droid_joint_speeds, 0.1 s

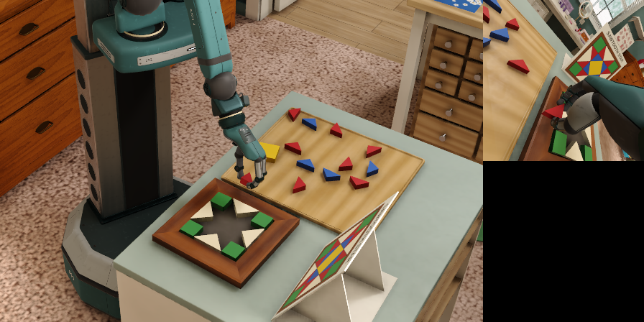R joints -2 34 121 -14 -14, 586 23 78, 7 -15 -99, 97 23 3, 24, tips 15 27 124, 24 67 125, 6 65 125. Torso joints 644. Base. Camera 1789 -756 1352, -64 41 -65, 51 86 4

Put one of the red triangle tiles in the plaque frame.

[0.30, 0.27, -0.45, 0.16, -0.27, 0.90, 0.000, 0.000, 0.000, 0.000, 0.000, 0.000, 0.000, 0.000, 0.000, 0.000, 0.000, 0.000, 0.00]
